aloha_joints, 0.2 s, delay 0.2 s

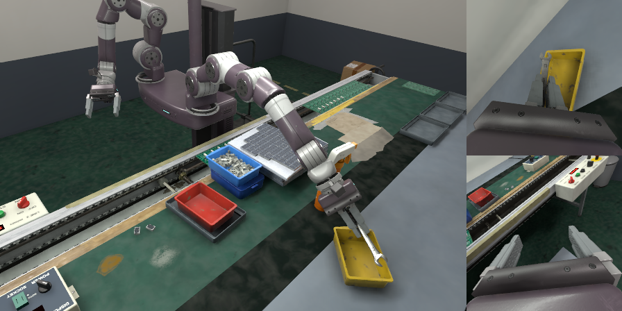R joints 12 -16 65 122 -70 -57 -165, 350 -71 883, 52 69 -50, 77 -64 -7, 94. L joints 82 55 22 42 -43 12 173, 131 905 876, -3 79 -62, 59 -49 -65, 12. Torso joints 602. Camera 759 1053 1474, -58 -57 -58, -72 69 4
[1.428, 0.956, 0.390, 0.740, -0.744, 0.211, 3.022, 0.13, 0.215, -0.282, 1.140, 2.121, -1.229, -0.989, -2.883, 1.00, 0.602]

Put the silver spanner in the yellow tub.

[1.423, 1.047, 0.459, 0.579, -0.754, 0.214, 3.034, 0.00, 0.216, -0.282, 1.140, 2.121, -1.229, -0.989, -2.884, 1.00, 0.602]
